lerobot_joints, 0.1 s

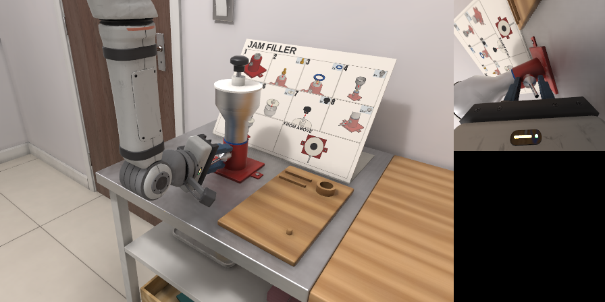R joints -14 56 123 155 76 107, 618 232 901, 76 61 -22, -34 9 -94, 36. Torso joints 555. Camera 455 -395 1241, 24 86 -45, 97 -25 3
{"j1.pos": -14.1, "j2.pos": 55.7, "j3.pos": 122.8, "j4.pos": 155.5, "j5.pos": 76.1, "j6.pos": 106.9, "grip.pos": 33, "t1.pos": 555.0}

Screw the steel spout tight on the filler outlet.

{"j1.pos": -14.0, "j2.pos": 55.7, "j3.pos": 122.8, "j4.pos": 155.5, "j5.pos": 76.0, "j6.pos": 84.0, "grip.pos": 33, "t1.pos": 555.0}
